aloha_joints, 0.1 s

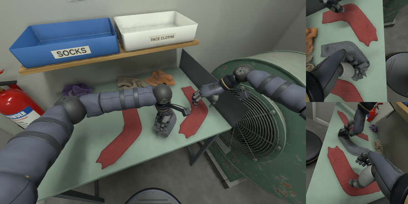R joints 73 55 -81 82 115 -66 -67, 546 -262 902, 0 0 -100, 10 99 0, 63, tips 15 8 124, 21 85 125, 4 86 125, -12 86 122, -28 88 109. L joints 69 11 -84 93 63 -86 44, 438 -45 860, -38 28 -88, -71 53 47, 0, tips 17 -39 125, 23 -54 127, 5 -50 126, -13 -47 122, -27 -49 109. Torso joints 691. Base. Head 0 49. Camera 128 0 1400, 66 0 -75, 0 -100 0
[1.206, 0.195, -1.475, 1.625, 1.107, -1.499, 0.764, 0.00, 0.017, -0.039, 0.125, 0.023, -0.054, 0.127, 0.005, -0.050, 0.126, -0.013, -0.047, 0.122, -0.027, -0.049, 0.109, 1.272, 0.968, -1.413, 1.430, 2.011, -1.153, -1.174, 0.65, 0.015, 0.008, 0.124, 0.021, 0.085, 0.125, 0.004, 0.086, 0.125, -0.012, 0.086, 0.122, -0.028, 0.088, 0.109, 0.691, 0.000, 0.000, 0.000, 0.000, 0.849]

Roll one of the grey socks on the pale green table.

[1.214, 0.210, -1.485, 1.637, 1.115, -1.490, 0.774, 0.00, 0.020, -0.080, 0.103, 0.018, -0.028, 0.114, 0.005, -0.039, 0.120, -0.013, -0.047, 0.122, -0.027, -0.050, 0.109, 1.275, 0.952, -1.412, 1.423, 2.008, -1.156, -1.172, 0.65, 0.015, 0.007, 0.125, 0.021, 0.086, 0.125, 0.004, 0.086, 0.125, -0.012, 0.086, 0.122, -0.028, 0.088, 0.109, 0.691, 0.000, 0.000, -0.002, 0.002, 0.846]
